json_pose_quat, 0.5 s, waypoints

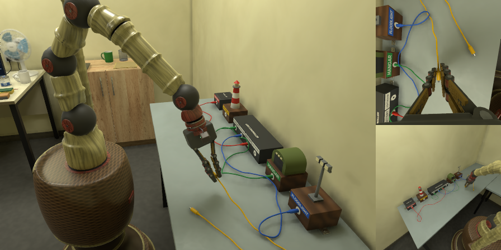R 566 -138 884, 35 -9 -93, -85 -44 -28, 10. Base. Camera 585 -881 1452, -13 88 -46, 99 14 -1
{"arm": {"position": [0.566, -0.138, 0.884], "rotation": [0.056, -0.830, 0.527, -0.174], "gripper": 0.010}, "base": [0.000, 0.000, 0.000]}

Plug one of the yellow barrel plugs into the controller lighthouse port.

{"arm": {"position": [0.577, -0.065, 0.894], "rotation": [0.145, -0.628, 0.748, -0.160], "gripper": 0.000}}
